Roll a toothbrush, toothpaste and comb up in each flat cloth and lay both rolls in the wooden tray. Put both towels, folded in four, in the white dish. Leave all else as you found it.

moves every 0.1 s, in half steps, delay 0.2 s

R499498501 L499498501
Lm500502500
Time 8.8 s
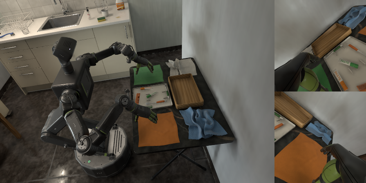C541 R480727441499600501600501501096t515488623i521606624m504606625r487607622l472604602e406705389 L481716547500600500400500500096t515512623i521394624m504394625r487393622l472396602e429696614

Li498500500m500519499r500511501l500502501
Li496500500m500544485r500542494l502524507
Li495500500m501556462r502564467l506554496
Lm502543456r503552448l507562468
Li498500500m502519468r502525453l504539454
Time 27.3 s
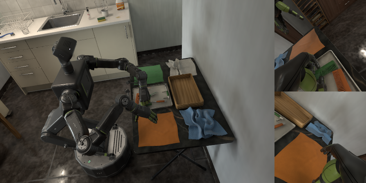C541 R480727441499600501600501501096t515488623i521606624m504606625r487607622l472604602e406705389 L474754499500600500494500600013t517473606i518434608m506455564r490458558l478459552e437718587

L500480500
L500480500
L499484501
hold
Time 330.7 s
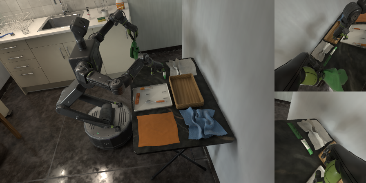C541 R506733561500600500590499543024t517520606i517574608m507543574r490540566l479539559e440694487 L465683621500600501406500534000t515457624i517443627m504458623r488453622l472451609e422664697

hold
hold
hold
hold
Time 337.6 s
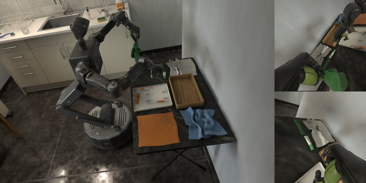C541 R505735551500600500580500560024t517520606i517574608m507543574r490540566l479539559e433696479 L471683612500600500409500542000t515457624i517443627m504458623r488453622l472451609e429663690

L523502464499514499500
R499498501500500500500 L522502465499514499500
L519504468500512500500
L516504471500512500500t502485494
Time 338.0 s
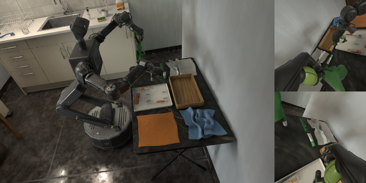C541 R504735548500600500576500565024t517520606i517574608m507543574r490540566l479539559e432696478 L477684603500600500414500551000t515457624i517443627m504458623r488453622l472451609e434663683

L513504474499514499500
L512506476499514499500
L511508480
L508512483
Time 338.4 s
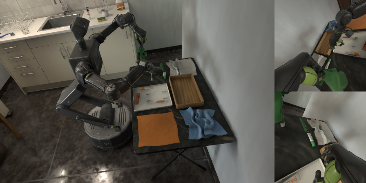C541 R504735548500600500576500565024t517520606i517574608m507543574r490540566l479539559e432696478 L481685597500600500420500560000t515457624i517443627m504458623r488453622l472451609e438665678

L507520484
L505526486
L504528487
L501528490e505508494
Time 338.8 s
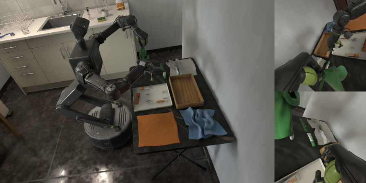C541 R504735548500600500576500565024t517520606i517574608m507543574r490540566l479539559e432696478 L483689592500600500421500561000t515457624i517443627m504458623r488453622l472451609e440667675

L501518496e501502499
hold
hold
hold
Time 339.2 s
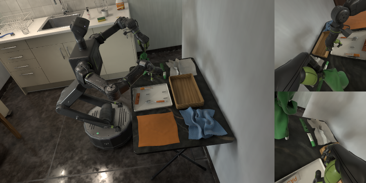C541 R504735548500600500576500565024t517520606i517574608m507543574r490540566l479539559e432696478 L484694590500600500421500561000t515457624i517443627m504458623r488453622l472451609e441668675

hold
hold
R497498503 L497498503
L496498504
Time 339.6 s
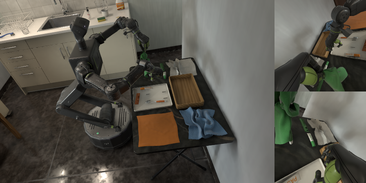C541 R504735548500600500576500565024t517520606i517574608m507543574r490540566l479539559e432696478 L484694590500600500421500561000t515457624i517443627m504458623r488453622l472451609e441668675

hold
hold
hold
hold
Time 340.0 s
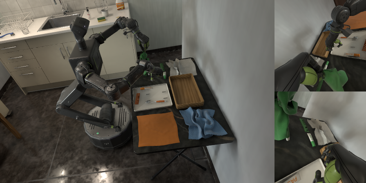C541 R504735548500600500576500565024t517520606i517574608m507543574r490540566l479539559e432696478 L484694591500600500421500561000t515457624i517443627m504458623r488453622l472451609e440668676

hold
hold
hold
hold
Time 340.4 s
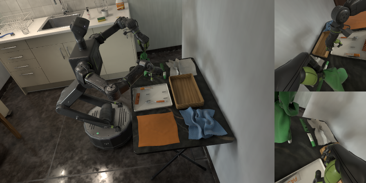C541 R504735548500600500576500565024t517520606i517574608m507543574r490540566l479539559e432696478 L484694591500600500421500561000t515457624i517443627m504458623r488453622l472451609e440668676

hold
hold
hold
hold
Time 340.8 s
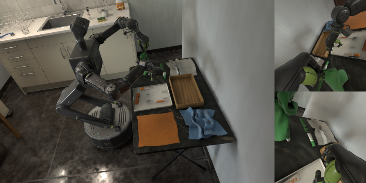C541 R504735548500600500576500565024t517520606i517574608m507543574r490540566l479539559e432696478 L484694591500600500421500561000t515457624i517443627m504458623r488453622l472451609e440668676

hold
hold
L499498501
hold
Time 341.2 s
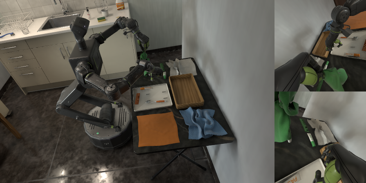C541 R504735548500600500576500565024t517520606i517574608m507543574r490540566l479539559e432696478 L484694591500600500421500561000t515457624i517443627m504458623r488453622l472451609e440668676

hold
hold
hold
hold
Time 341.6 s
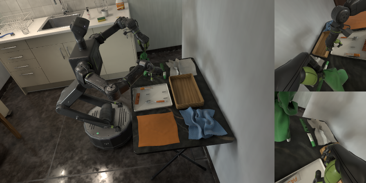C541 R504735548500600500576500565024t517520606i517574608m507543574r490540566l479539559e432696478 L484694591500600500421500561000t515457624i517443627m504458623r488453622l472451609e440668676

hold
hold
hold
hold
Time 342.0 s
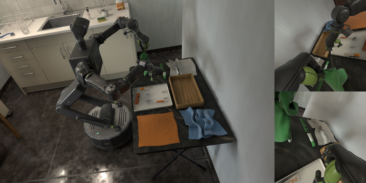C541 R504735548500600500576500565024t517520606i517574608m507543574r490540566l479539559e432696478 L484694591500600500421500561000t515457624i517443627m504458623r488453622l472451609e441668676

hold
hold
hold
hold
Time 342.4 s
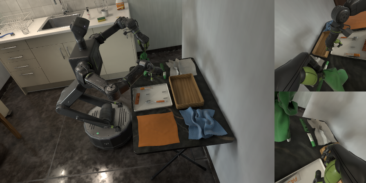C541 R504735548500600500576500565024t517520606i517574608m507543574r490540566l479539559e432696478 L484694591500600500421500561000t515457624i517443627m504458623r488453622l472451609e440668676

hold
hold
hold
hold
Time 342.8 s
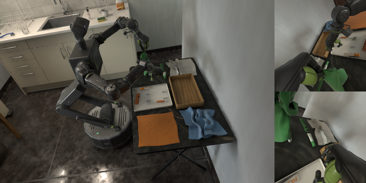C541 R504735548500600500576500565024t517520606i517574608m507543574r490540566l479539559e432696478 L484694591500600500421500561000t515457624i517443627m504458623r488453622l472451609e440668676

hold
hold
hold
hold
